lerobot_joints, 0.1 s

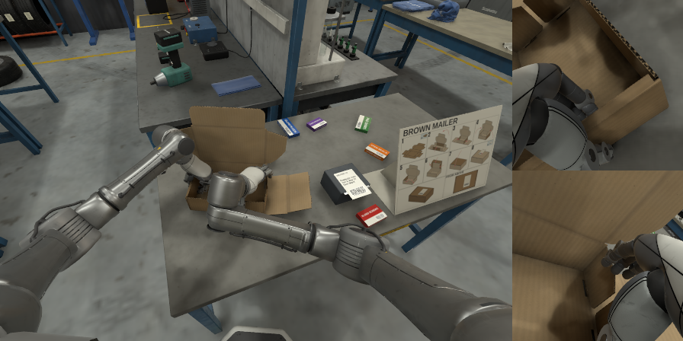R joints 40 5 -68 88 -8 -107 99, 584 45 69, 15 -8 -99, 87 -47 17, 104, tips 8 -21 127, 25 124 128, 6 123 129, -12 124 125. L joints 33 35 -33 88 64 -85 -56, 612 251 18, 1 28 -96, 3 96 28, 4, tips 16 -37 133, 25 -57 132, 6 -57 131, -11 -47 61. Torso joints 803. Base. Head 3 49. Camera 129 6 699, 65 4 -76, 6 -100 0
{"right_j1.pos": 39.9, "right_j2.pos": 4.6, "right_j3.pos": -67.9, "right_j4.pos": 88.2, "right_j5.pos": -8.0, "right_j6.pos": -106.8, "right_j7.pos": 99.0, "right_grip.pos": 100, "right_thumb_x.pos": 7.6, "right_thumb_y.pos": -20.9, "right_thumb_z.pos": 126.8, "right_index_x.pos": 24.7, "right_index_y.pos": 123.6, "right_index_z.pos": 128.1, "right_middle_x.pos": 6.2, "right_middle_y.pos": 123.2, "right_middle_z.pos": 128.8, "right_ring_x.pos": -11.6, "right_ring_y.pos": 124.4, "right_ring_z.pos": 124.6, "left_j1.pos": 33.4, "left_j2.pos": 34.9, "left_j3.pos": -33.3, "left_j4.pos": 88.0, "left_j5.pos": 64.2, "left_j6.pos": -85.4, "left_j7.pos": -56.0, "left_grip.pos": 4, "left_thumb_x.pos": 16.4, "left_thumb_y.pos": -36.6, "left_thumb_z.pos": 132.9, "left_index_x.pos": 24.5, "left_index_y.pos": -57.0, "left_index_z.pos": 132.0, "left_middle_x.pos": 6.2, "left_middle_y.pos": -57.4, "left_middle_z.pos": 131.1, "left_ring_x.pos": -10.9, "left_ring_y.pos": -47.3, "left_ring_z.pos": 60.8, "t1.pos": 802.9, "forward.pos": 0.0, "left.pos": 0.0, "turn_left.pos": 0.0, "pan.pos": 3.4, "tilt.pos": 49.1}

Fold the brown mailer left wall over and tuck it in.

{"right_j1.pos": 39.5, "right_j2.pos": 4.7, "right_j3.pos": -66.6, "right_j4.pos": 87.6, "right_j5.pos": -5.9, "right_j6.pos": -105.6, "right_j7.pos": 98.6, "right_grip.pos": 100, "right_thumb_x.pos": 7.6, "right_thumb_y.pos": -21.5, "right_thumb_z.pos": 127.0, "right_index_x.pos": 24.8, "right_index_y.pos": 123.5, "right_index_z.pos": 128.2, "right_middle_x.pos": 5.1, "right_middle_y.pos": 111.7, "right_middle_z.pos": 132.8, "right_ring_x.pos": -11.6, "right_ring_y.pos": 124.1, "right_ring_z.pos": 124.9, "left_j1.pos": 34.3, "left_j2.pos": 33.7, "left_j3.pos": -36.7, "left_j4.pos": 86.7, "left_j5.pos": 59.9, "left_j6.pos": -85.9, "left_j7.pos": -53.5, "left_grip.pos": 0, "left_thumb_x.pos": 20.2, "left_thumb_y.pos": -67.6, "left_thumb_z.pos": 119.2, "left_index_x.pos": 23.4, "left_index_y.pos": -51.0, "left_index_z.pos": 129.6, "left_middle_x.pos": 5.6, "left_middle_y.pos": -51.4, "left_middle_z.pos": 128.4, "left_ring_x.pos": -10.8, "left_ring_y.pos": -46.5, "left_ring_z.pos": 59.8, "t1.pos": 801.8, "forward.pos": 0.0, "left.pos": 0.2, "turn_left.pos": 0.0, "pan.pos": 3.3, "tilt.pos": 49.1}
